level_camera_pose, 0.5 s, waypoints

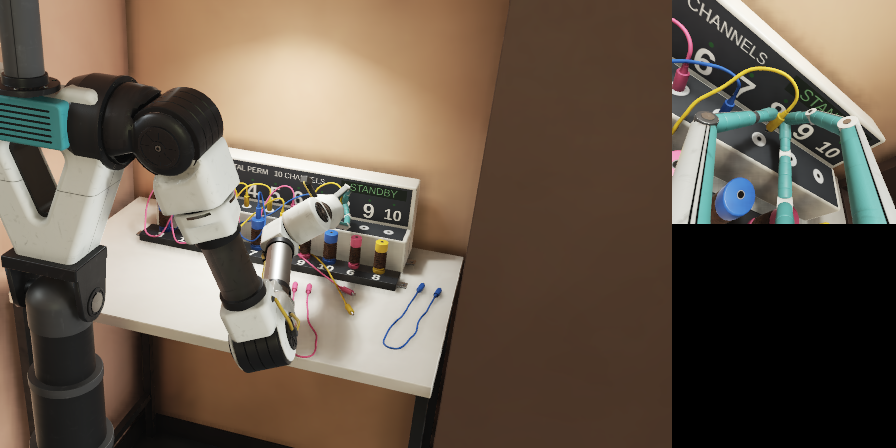R 72 718 1641, 28 26 92, 96 -15 -25, 5, tips 0 -15 198, 4 4 196, -4 4 198. Base. Camera 864, 3 43 90, 100 -8 0
R518680660528526592596485475005t500500500i500500500m500500500 B500500500

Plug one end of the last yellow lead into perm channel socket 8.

R518682660529525593595483475014t500518494i482488491m521485489 B500500501
